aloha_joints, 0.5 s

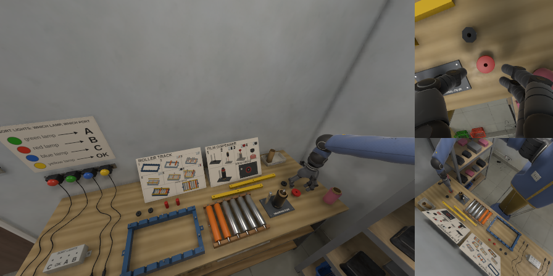R joints 100 70 -129 95 -61 1 -148, 646 -647 97, 0 0 -100, -15 -99 0, 72, tips 0 -48 176, 15 46 177, -15 46 178. Torso joints 899. Base. Camera 144 -17 881, 81 -5 -58, -7 -100 -1
[1.747, 1.230, -2.244, 1.665, -1.059, 0.010, -2.578, 0.47, 0.000, -0.048, 0.176, 0.015, 0.046, 0.177, -0.015, 0.046, 0.178, 0.899, 0.000, 0.000, 0.000]

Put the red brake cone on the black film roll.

[1.671, 1.233, -2.178, 1.648, -1.052, -0.018, -2.653, 0.47, 0.000, -0.048, 0.176, 0.015, 0.047, 0.178, -0.015, 0.046, 0.178, 0.900, 0.000, 0.000, 0.000]
